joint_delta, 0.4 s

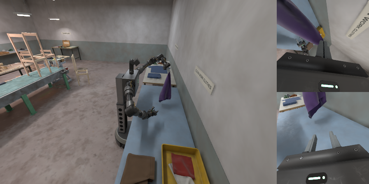R joints 68 76 -117 119 13 14 47, 434 -261 189, 45 84 -31, 89 -43 13, 42. L joints 123 42 -84 102 -52 20 36, 570 113 614, 41 -72 -55, 48 -35 81, 1. Torso joints 814. Base. Camera 372 -1493 1180, -13 85 -50, 99 16 2

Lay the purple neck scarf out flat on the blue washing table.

R501500500500499500500500 L486479471420527640378499 B500500500
